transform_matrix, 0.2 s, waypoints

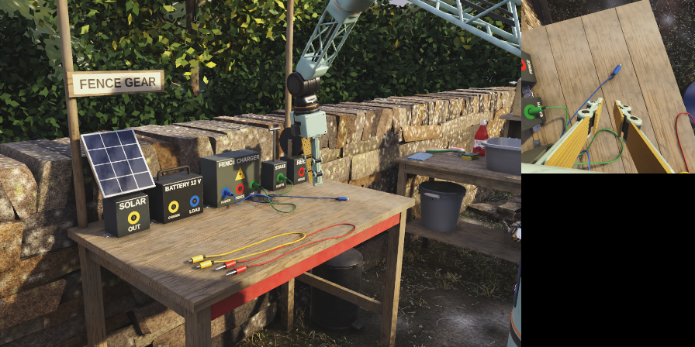R 903 -337 97, -6 -15 -99, -91 41 0, 28. Base. Camera -50 941 514, 67 -70 -25, -72 -69 1
matrix: -0.404 -0.912 -0.063 0.903 -0.900 0.409 -0.152 -0.337 0.165 -0.005 -0.986 0.097; gripper: 0.028
base: 0.000 0.000 0.000

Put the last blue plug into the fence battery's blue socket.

matrix: -0.654 -0.748 -0.112 0.879 -0.736 0.664 -0.132 -0.380 0.173 -0.004 -0.985 0.089
